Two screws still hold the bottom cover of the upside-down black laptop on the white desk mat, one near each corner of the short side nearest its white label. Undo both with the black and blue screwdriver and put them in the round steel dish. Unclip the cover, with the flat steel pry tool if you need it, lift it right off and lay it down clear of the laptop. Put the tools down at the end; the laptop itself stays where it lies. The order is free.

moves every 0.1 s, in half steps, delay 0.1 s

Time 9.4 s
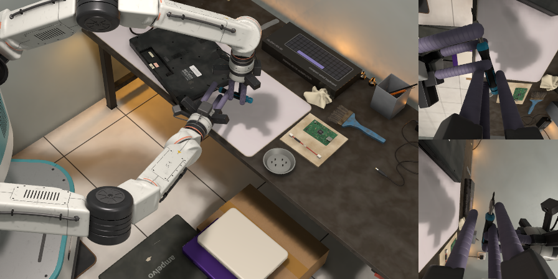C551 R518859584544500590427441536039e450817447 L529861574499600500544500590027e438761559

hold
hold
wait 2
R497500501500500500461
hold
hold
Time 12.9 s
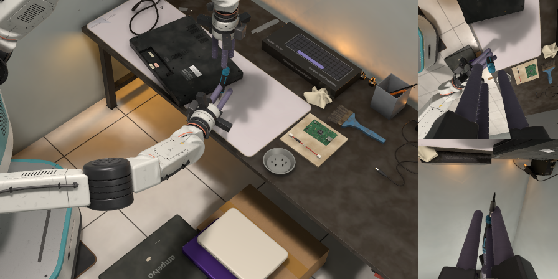C551 R520859586544500590442577529021e450803459 L517829581500600500582499557035e422741565

R497502501498500499500
hold
hold
R499500502
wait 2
R496500502
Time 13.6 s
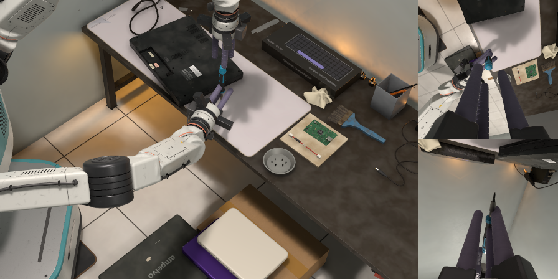C551 R520859586544500590447581526021e450802460 L517829581500600501582500557035e422741565

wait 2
R499502502
hold
L498514503497502501500
L497536508494500501500
L497550508496500500500
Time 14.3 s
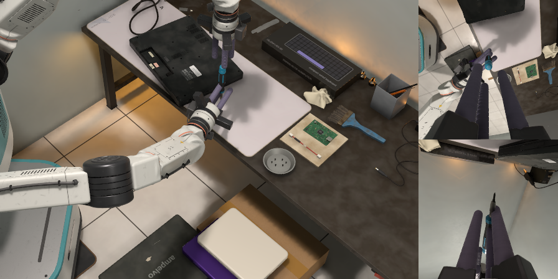C551 R520859586544500590447581526021e450802460 L517830581500600500582500557035e422741566

L498550506497500498500
L499548502498500499500
L499548502
L497548501
L497548501
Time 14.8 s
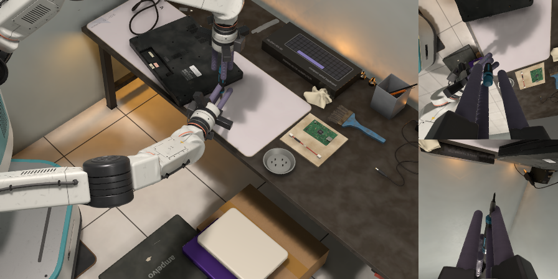C551 R520859586544500590447581526021e450802460 L517844582500600497582502557035e427745568

L498538499e517520492
hold
hold
L498500503
L499502502500500500465
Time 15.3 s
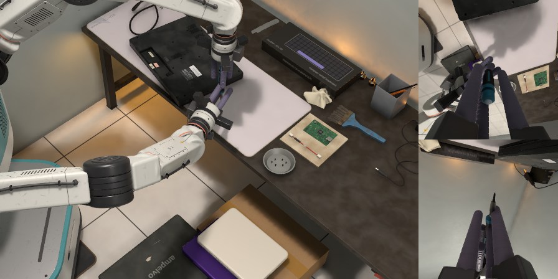C551 R520859586544500590447581526021e450802460 L517850582500600497582501557035e428747566

L499502502
hold
hold
hold
hold
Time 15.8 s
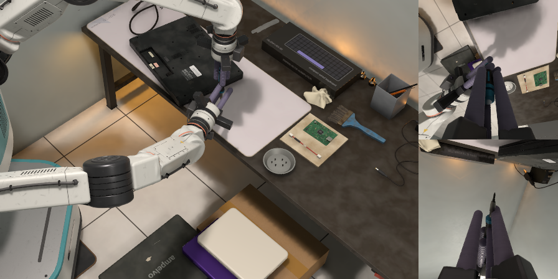C551 R520859586544500590447581526021e450802460 L517850582500600497582502557017e428747567

hold
hold
R498500499500500500527
hold
hold
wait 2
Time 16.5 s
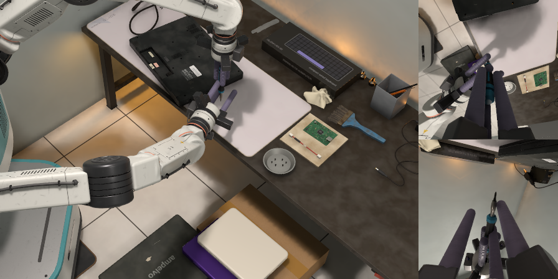C551 R520859586544500590447581526048e450802460 L517850582500600498582502557017e428747566

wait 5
R496502502
hold
R499502502
hold
hold
R474504459491486503500e498462473
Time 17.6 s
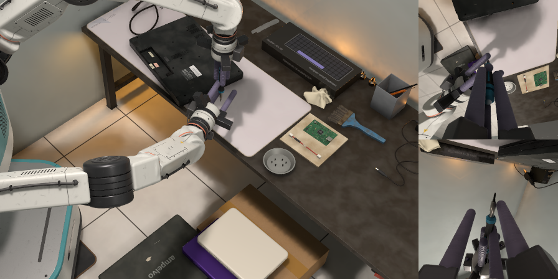C551 R520859586544500590447581526048e450803460 L517850582500600498582501557017e428747566

R449506417480474509500
R444502395477476509500
R441504396480482509500 L492502505500504500500
R443504392482490505500e476428430 L466510528501530498500e487482539
R444500391483496504500e469430430 L434516551501556498500e468464565
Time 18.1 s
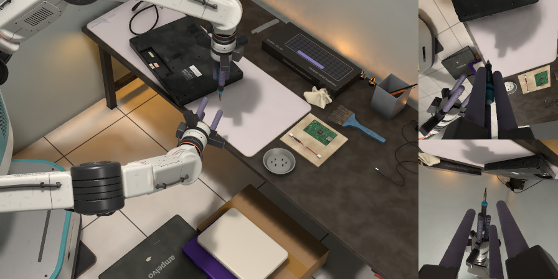C551 R506860559528518594439579503048e445782441 L514851584500600498587501548017e426745570

R443498392485498505500e464436430 L421518561499568497500e461462565
R441500391485498505500e459440431 L420520558501570498500e461470561
R443500390485498505500e453442432 L424522556503570499500
R443498390485498505500e449444439 L430526553503566499500
R444500391485498505500e446446444 L451532540502542501500
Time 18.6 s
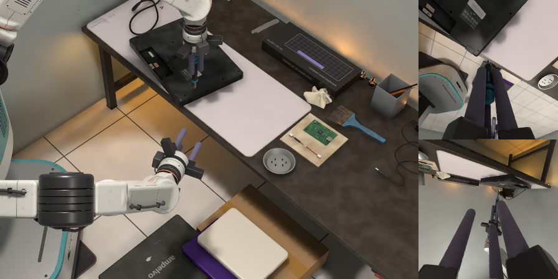C551 R492860532527531591436576493048e436768425 L495856599501600499600499492017e416736585

R443500392485498505500e443448452 L472538522502516501500
R444500391485500505500e440448457 L487542509502502501500
R443498390486500503500e436448463 L495542504500496500500
R443498390485498505500e435448472 L499528502
R443500390485498505500e435450482
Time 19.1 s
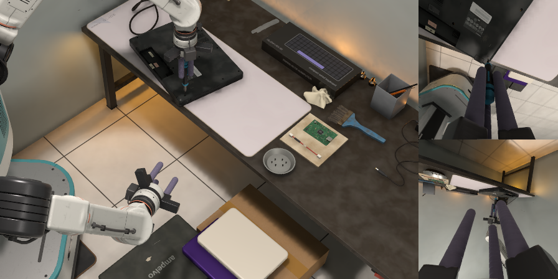C551 R475859499526544586433572483048e415750409 L490867603500600499598500480017e417738591

R443498390485498505500e437452491
R444500391485498505500e437454498
R444500391485500505500e442456505
R446500399485500505500
R464498437
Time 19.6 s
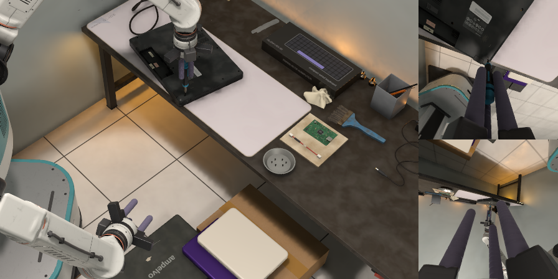C551 R460858470524556580430567474048e397737408 L490866603500600499598500480017e417738591

hold
L499502502
R499502502
L497502501500504500500
L497504501500528500500
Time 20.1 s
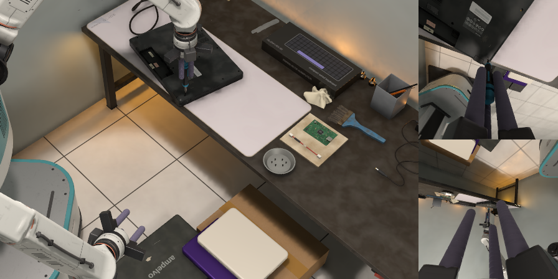C551 R459859467523557579430566473048e396737408 L490866603500600500598500479017e417738591

L497508501500548500500
L496512502500534500500
L497516501500512500500
L497514501
L499510502
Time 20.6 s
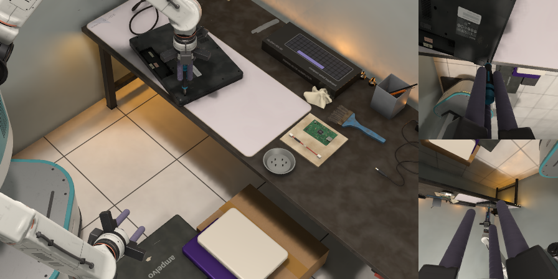C551 R459858467523557579430566473048e396737408 L490869603499600500590501457017e417739595

L499512502
hold
hold
L499508502499454497500
L499506502501408498500
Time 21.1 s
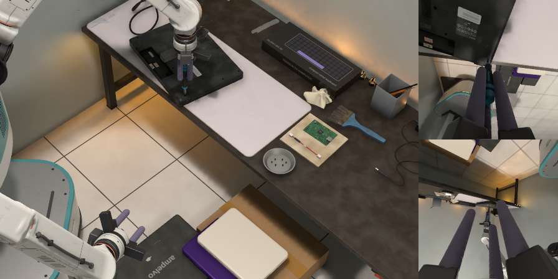C551 R459859467523557579430566473048e396737408 L490869603500600500592500461017e417740595

L497506501500390500500e522502429
L497506501500388500500
L497508501500390500500
L497508501500394500500
L497510501499396502500e523516439
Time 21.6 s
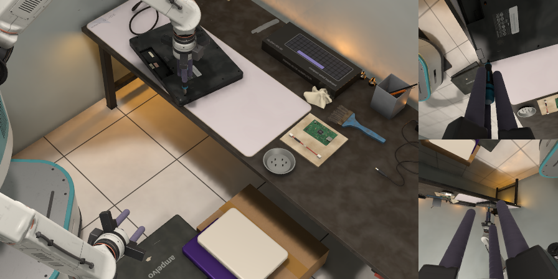C551 R459858467523557579430566473048e396737408 L490869603501600500576500564017e421739577

L499510502499396502500
L499510502502398501500
L497512501502402501500
L497512501500404500500
L497512501500406500500e517526454
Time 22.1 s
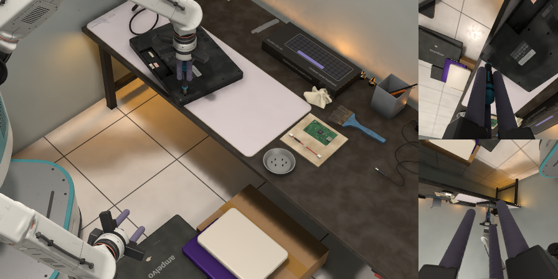C551 R459858467523557579430566473048e396737408 L490869603500600500494500600017e424743564

L497512501500406500500e519528453
L497512501500406500500e518526457
L497512501500406500500e517526463
L497512501501408503500e516532456
L498512499501410503500e516534456
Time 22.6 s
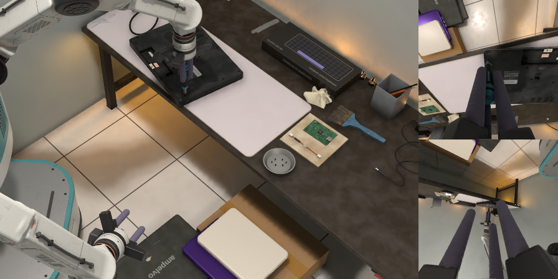C551 R459859467523557579430566473048e396737408 L490869603501600499425501566017e426747556

L498512499502412501500e513528465
L497512501500418500500e512524474
L497512501500424500500e511518483
L497512501500426500500e508512491
L497512501500426500500e503506502
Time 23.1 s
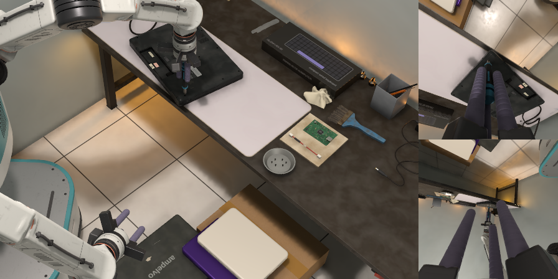C551 R459858467523557579430566473048e396737408 L490869603500600500400500496017e428752548

L497512501500426500500e504504505
L497512501500426500500
L499512502500424500500e507508500
L499512502500424500500e505506503
L497512501500426500500
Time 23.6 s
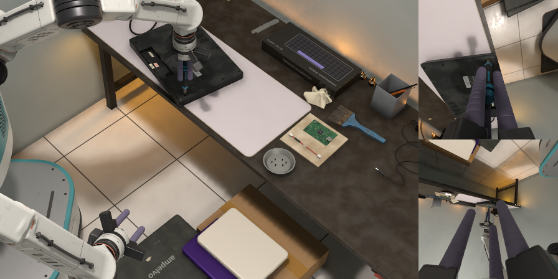C551 R459859467523557579430566473048e396737408 L490869603500600500426500432017e428751548

L497512501500426500500e505508496
L497512501500426500500e504506500
L499510502500432500500e507508497
L499504502500460500500e503504499
L499498502500494500500e497492512
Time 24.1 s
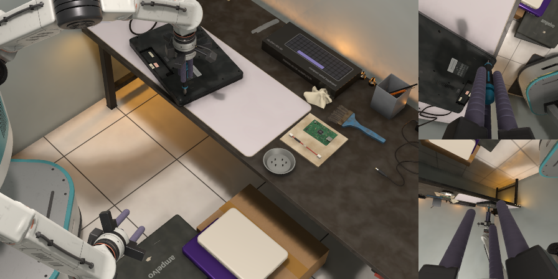C551 R459859467523557579430566473048e396737408 L490869603500600500482500402017e428751548

L499498502500538500500e489470547
L499498502500574500500e481456578
L500500500500590500500
L500500500498594499500
L500500500498596499500
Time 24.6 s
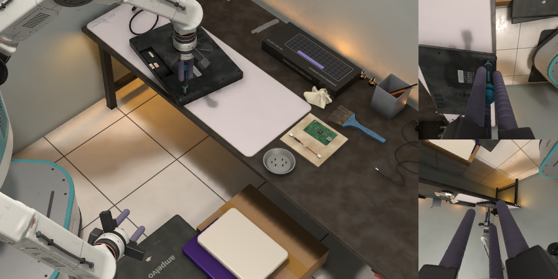C551 R459859467523557579430566473048e396737408 L490868603500600500426500432017e424743563

L499500502501596498500
L497502501501598498500
L497502501500602500500
L499502502500604500500
L500502500500604500500
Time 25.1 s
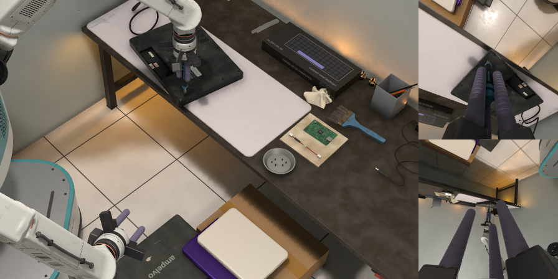C551 R459858467523557579430566473048e396737408 L490868603500600500401500512017e421740574

L500500500500606500500
L499500502500608500500
L497502501500610500500
L497502501498610499500e488508571
L499502502500608500500
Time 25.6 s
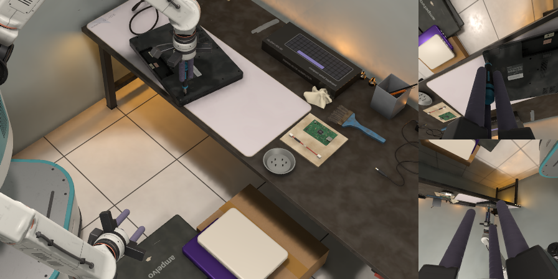C551 R459858467523557579430566473048e396737408 L490868603500600500469500595017e416739594

L499502502500608500500
L498502499500608500500
L497502501500608500500e490526572
L499502502500608500500
L499502502498608499500
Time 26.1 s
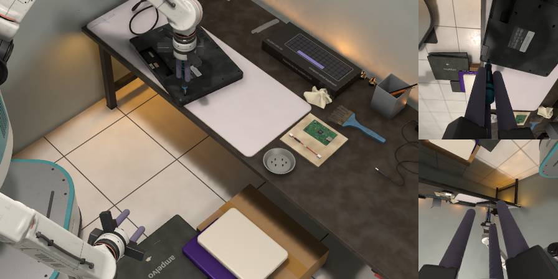C551 R459858467523557579430566473048e396737408 L490868603500600500558500582017e413742609

L499502502498608499500
L499502502500606500500
L497502501500604500500
L497502501500602500500e493544552
L499500502500596500500
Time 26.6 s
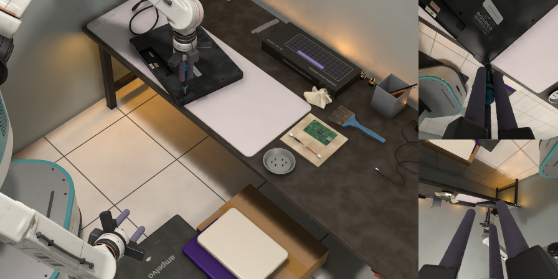C551 R459859467523557579430566473048e396737408 L490868603500600500600500494017e410752626

L499502502500564500500
L498502499498524499500e504506500
L498504499498504499500
L500504500
L499506502
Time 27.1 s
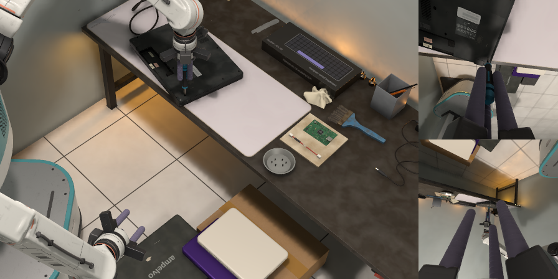C551 R459859467523557579430566473048e396737408 L490868602500600500590500457017e408757632

hold
hold
L498502503
L498500503
hold
L499502502
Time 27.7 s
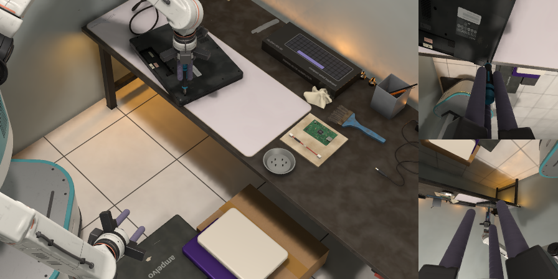C551 R459858467523557579430566473048e396737408 L490869603500600500590500457017e408757632

L499504502
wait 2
L497504501500458500500
L497504501500416500500
L498504499502400501500
L499506502502396501500
L499506502500394500500
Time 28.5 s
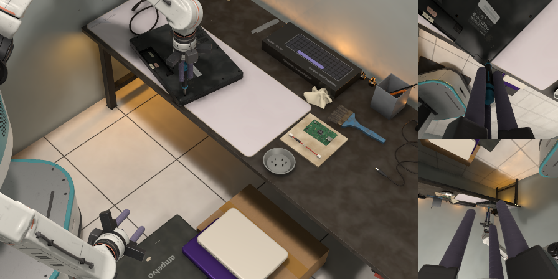C551 R459859467523557579430566473048e396737408 L490869603500600500599500515017e411749621

L499506502500392500500e521472437
L497506501502392501500
L497506501502390501500
L497506501500390500500
L499506502500392500500
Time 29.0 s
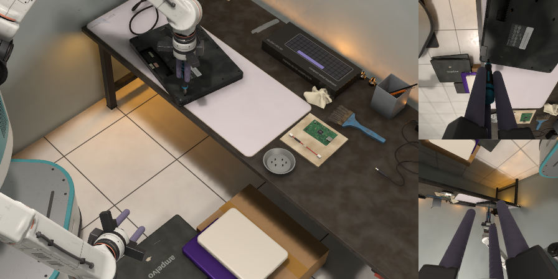C551 R459859467523557579430566473048e396737408 L490869603500600500547500588017e414742607

L499506502501390503500
L499506502501390503500
L497506501502390501500
L497506501502390501500
L497506501502392501500
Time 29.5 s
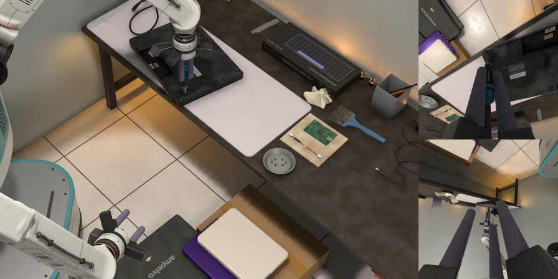C551 R459859467523557579430566473048e396737408 L490868603500600499447501585017e418739589

L497506501502394501500e521510442
L497506501502396501500
L499506502500396500500
L499506502500398500500
L498506499502400501500
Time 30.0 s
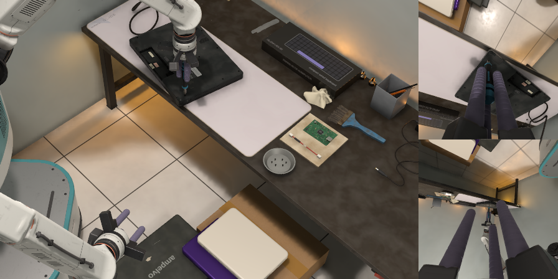C551 R459859467523557579430566473048e396737408 L490868603500600499400500491017e422741571

L498506499502400501500
L497506501502402501500
L499506502500404500500
L499506502500408500500
L497506501502408501500
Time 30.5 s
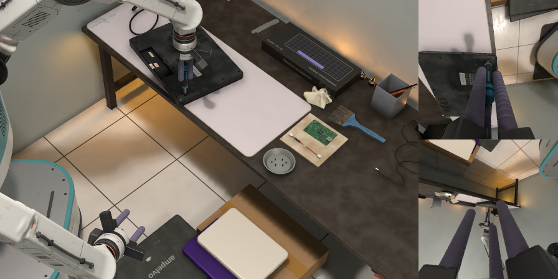C551 R459859467523557579430566473048e396737408 L490868603500600499447499415017e425745559

L498504499502432501500
L498500499
L499498502500518500500e496492517
L499498502500560500500
L499500502498584499500
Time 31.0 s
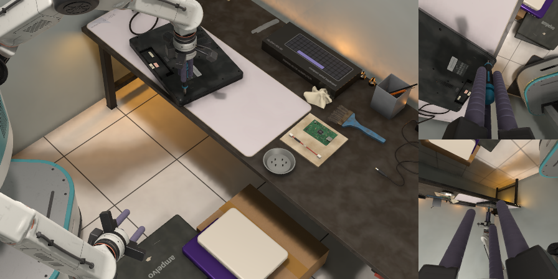C551 R459859467523557579430566473048e396737408 L490868603500600500470500405017e425744560

L498502499498592499500
L498502499500594500500
L499500502500596500500
L499500502500598500500e489488555
L499500502498600499500
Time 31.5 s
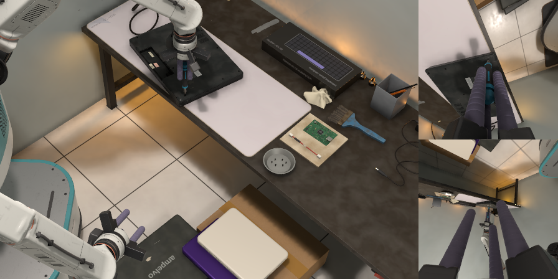C551 R459859467523557579430566473048e396737408 L490868603500600500411500455017e423741569

L499502502498602499500
L499502502500604500500
L499500502501608498500
L497500501501608498500
L497502501500608500500
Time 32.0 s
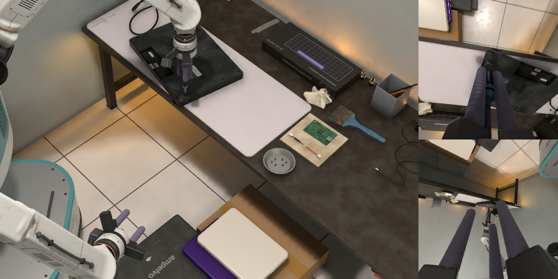C551 R459859467523557579430566473048e396737408 L490868603500600500419500559017e418738588

L500502500500608500500
L499502502500608500500
L499502502500608500500
L497502501500610500500
L497502501500608500500e488528571
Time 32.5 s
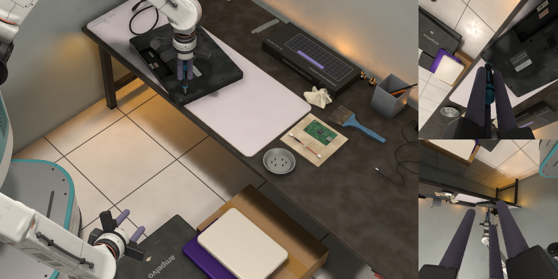C551 R459858467523557579430566473048e396737408 L490868603500600500499500600017e415740602

L499500502498608499500
L500500500498608499500
L500502500500608500500
L497502501500608500500
L499502502500604500500
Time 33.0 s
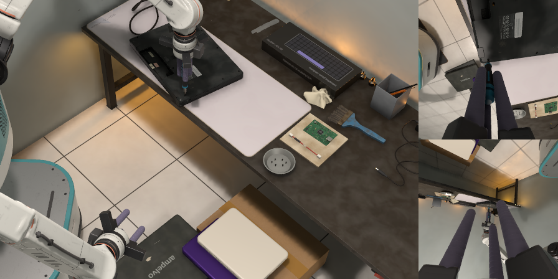C551 R459859467523557579430566473048e396737408 L490868603500600500591500542017e410751624

L499502502500602500500e494546553
L497502501500600500500
L497502501498584499500
L500502500498544499500
L499504502500512500500e507498493
